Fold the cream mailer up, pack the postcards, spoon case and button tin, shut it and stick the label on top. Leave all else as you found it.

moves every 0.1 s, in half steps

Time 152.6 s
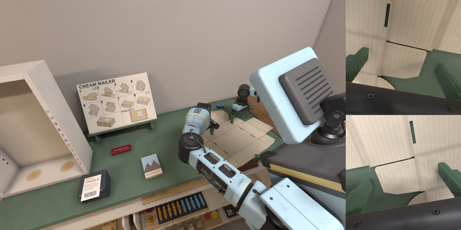C535 R601679475496600497415495448110e670620439 L538679436504600502415505448110e510621361

hold
R502502501 L500502500
R502514504 L504512505
R502526504e501502498 L507524507
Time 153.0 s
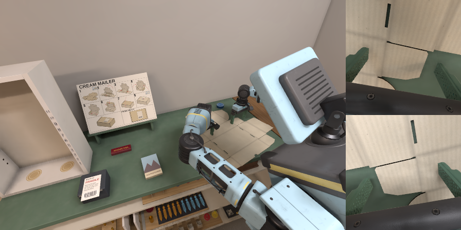C535 R601681475496600497415495448110e670620439 L538681436504600503415505448110e510621362

R500530503e498504499 L505528506
R499524502e501508498 L503526502
R500516500e500510500
L500506500
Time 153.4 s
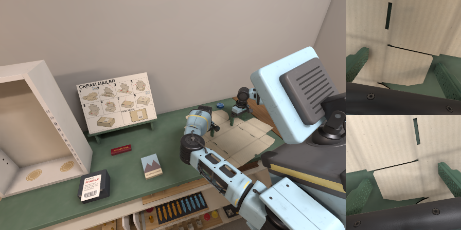C535 R601685475496600498415495448110e670621439 L539685437504600503415505448110e512623363

R500506500500500500500
hold
hold
R495504497 L505504503
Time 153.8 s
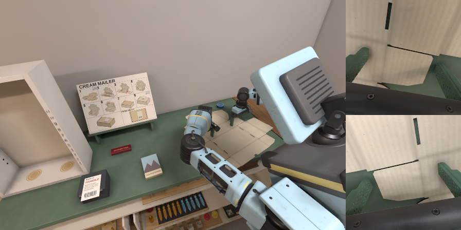C535 R601685475496600498415496448110e669621439 L539685437503600502415504448110e512623363

R490502493 L510502507
R484502488 L516500509
R483500490 L516500509
R487492491 L510492507
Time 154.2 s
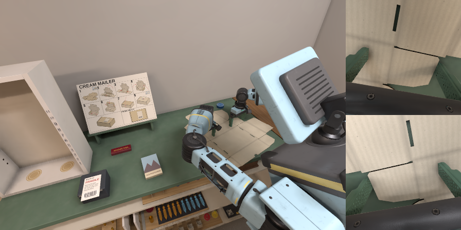C535 R599685474497600498414496448110e668621439 L541685438503600502415504448110e514624364

R492484494 L507484505
R490472493498498503500 L511472505502502497500
R489466492495498507500 L513464506503502495500e502480501
R483458490494500513500 L516458509508500489500e493478495
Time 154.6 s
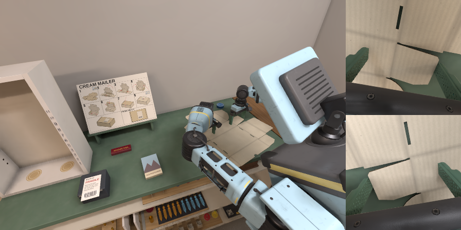C535 R598679473495600497415494448110e668620439 L541679439505600503415505448110e514621364

R479454488490500517500 L521454512512500484500
R474452484488498521500 L527454514512502479500
R471456482487498522500 L530456516513502478500
R468460480484498526500 L533460519516500474500
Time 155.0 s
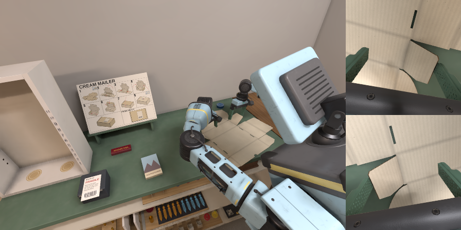C535 R594669471482598490416479449110e670618439 L545668441517598511417521449110e511618362

R468466480483500527486 L535466520517500473486
R466476478480500528500e512510501 L537476521516500470500
R463486476479498529464e509516501 L538490522518502468469
R463508476479498529500 L538512522516502470500
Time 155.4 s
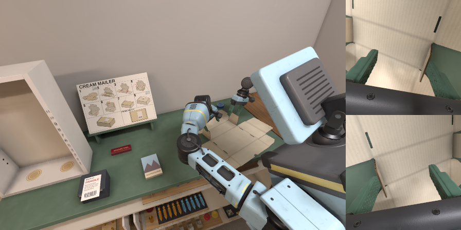C535 R588663467466592480422460452082e672619439 L551662445533592521421539452082e509620360

R466528478481500526470 L537530521515500472470
R474548484486502520500 L527552517511500478500
R478554487488500516478 L521560512509500484478
R485550490493500510500 L514552508507500490500e498532496
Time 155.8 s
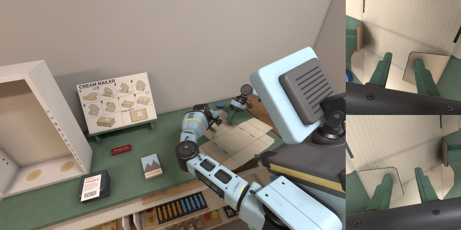C535 R582672464452583470430443457036e674628439 L558672449548583529429556457036e508630359

R489550492 L511548505
R492542494 L508542506
R493532495 L507532505
L503516502
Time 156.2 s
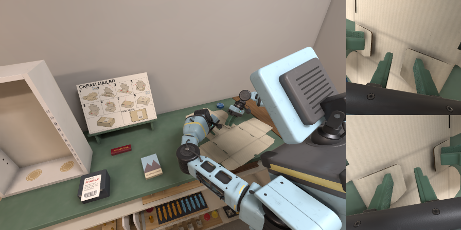C535 R581679462451582470430443457036e673633439 L559679450549582530430557457036e509634360

R500498500501500498500 L500500497
R517474504503500495500e510474503 L489476487497500505500
R537446507505500489500 L478448472492500511500
R561438504509500484500 L470438449490498517500
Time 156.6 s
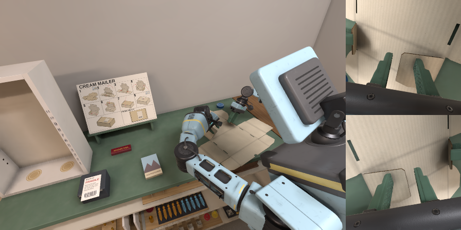C535 R584674463454585472428447456036e675628439 L557674447545585528428553456036e507630358

R577450498512500479540 L468448428489500519540
R592468499515500476540 L461466416487500522540
R602482499515500476540e569464490 L457482408483500524540e462456453
R610498500516500474540e571472487 L452498402483500524540e461464448
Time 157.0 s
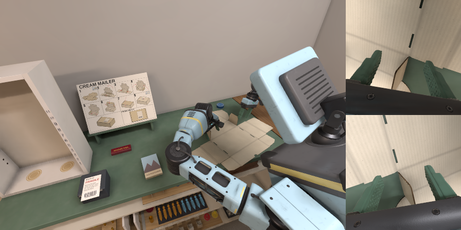C535 R606666463471594483420466451076e688620438 L548666427528594518420534451078e499620350

R613508504516498474540e568482484 L449506400483500524540e464474447
R605518504514498473527e560492484 L449518405483500524500e470482452
R597528508513500475500e553496484 L451528414483500524500
R579550510513500478500 L455548432484500523500
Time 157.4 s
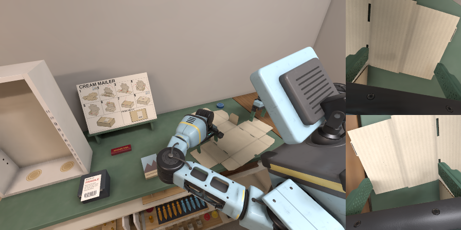C535 R628671464489599493415487449110e702617434 L537671408511599507416513448110e491616339

R559564510511500481500 L464562450487502518500
R533562506505500489500 L480562473492502511500
R510550503 L491550491
R500538500 L501538498
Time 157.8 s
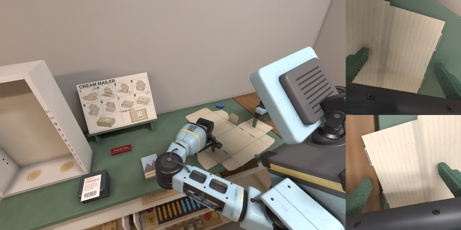C535 R634683465495600497415494448110e706621433 L533683403504600502415504448110e490620336

R498528499 L503528500
R498516499 L500516500
hold
hold
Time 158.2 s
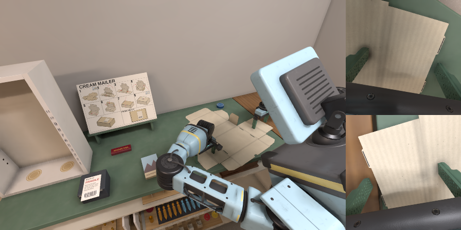C535 R634685465496600498415496448110e705623434 L533685403503600502415504448110e490622337

R493506495 L504502505
R489502492499500502500 L507500507
R482502487 L510500510
R484500488 L513498509
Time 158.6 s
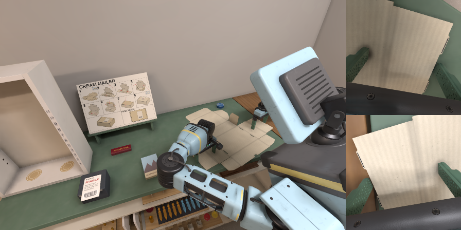C535 R632685464497600499415496448110e704622434 L534685404503600502415504448110e491622338

R489492492 L511490508
R492482494e497486500 L508480506
R487472494 L510472507
R484468491 L514468508e505478506
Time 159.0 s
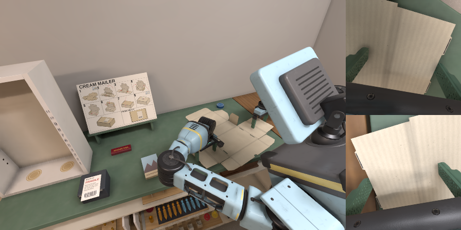C535 R631681463497600499414497449110e703620434 L535681405502600501415503448110e491621339

R481464489 L519464511
R476462485 L524464515
R469464481 L529464518
R462466478 L535464523
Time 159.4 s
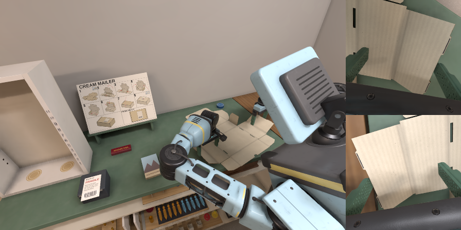C535 R628673461498600499414498449110e701617435 L539672407502600501415502448110e494616342

R455470473 L545470527
R456476472 L545476527505502493500
R484486484494498508500 L520484507506502492500
R519490494492498511500 L497490480508500489500
